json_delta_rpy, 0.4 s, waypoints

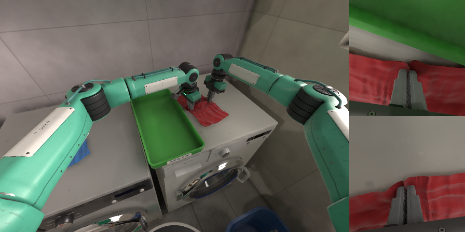R 753 -194 20, -9 15 -99, -85 -53 0, 2. L 690 -88 20, 9 -15 -98, 85 53 0, 3. Base. Head 0 45. Camera 139 -1 510, 70 0 -71, 0 -100 0

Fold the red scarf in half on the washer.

{"right": {"position": {"x": 9.8, "y": 6.1, "z": 65.9}, "rotation": {"roll": 1.6, "pitch": -2.2, "yaw": 0.0}, "grip": 0.04}, "left": {"position": {"x": 8.6, "y": 7.0, "z": 65.5}, "rotation": {"roll": 1.3, "pitch": -2.2, "yaw": 0.0}, "grip": 0.05}, "base": {"forward": 0.0, "left": 0.1, "turn_left": 0.0}}
